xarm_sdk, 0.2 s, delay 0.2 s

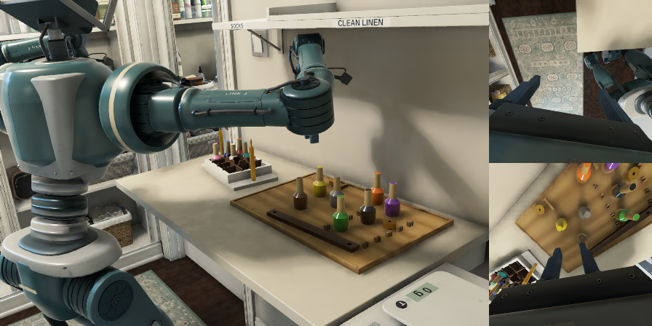R 387 -410 179, 1 0 -100, -74 -67 0, 34. L 290 282 231, 0 0 -100, -64 -77 0, 110. Base. Camera -594 -876 483, 78 53 -32, 54 -84 -8
right.set_servo_cartesian([387.1, -409.8, 179.0, -179.8, -0.2, -48.0])
right.set_gripper_position(262)
left.set_servo_cartesian([289.7, 281.9, 230.7, -180.0, 0.0, -39.5])
left.set_gripper_position(850)
base.move(0.0, 0.0, 0.0)

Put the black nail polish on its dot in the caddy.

right.set_servo_cartesian([351.3, -506.2, 163.5, -180.5, 0.0, -48.0])
left.set_servo_cartesian([290.0, 281.9, 230.9, -179.9, 0.0, -39.5])
